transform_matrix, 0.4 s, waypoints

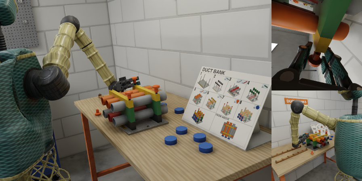R 497 -475 184, -55 -79 28, 82 -57 0, 36. Base. Camera -927 -949 526, 92 30 -25, 29 -95 -10
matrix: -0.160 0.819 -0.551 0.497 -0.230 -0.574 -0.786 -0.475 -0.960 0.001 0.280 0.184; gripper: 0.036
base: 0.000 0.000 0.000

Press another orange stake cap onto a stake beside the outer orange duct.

matrix: -0.162 0.812 -0.560 0.497 -0.225 -0.583 -0.780 -0.475 -0.961 -0.001 0.278 0.169; gripper: 0.027
